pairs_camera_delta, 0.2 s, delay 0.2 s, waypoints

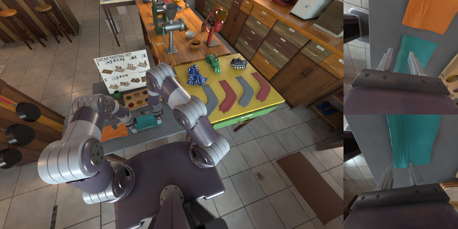R -103 39 874, 0 50 87, -38 -80 46, 43. L -275 101 839, 1 50 87, -37 -80 47, 42. Base. Camera 845, 0 -49 -87

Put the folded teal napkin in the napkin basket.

R: position x=-6 y=+15 z=-2 rotation rx=+0.5 ry=+1.6 rz=+3.8 | L: position x=-12 y=+3 z=+5 rotation rx=+0.7 ry=+1.4 rz=+4.1 | base forward=+0 left=+0 turn_left=+0.0
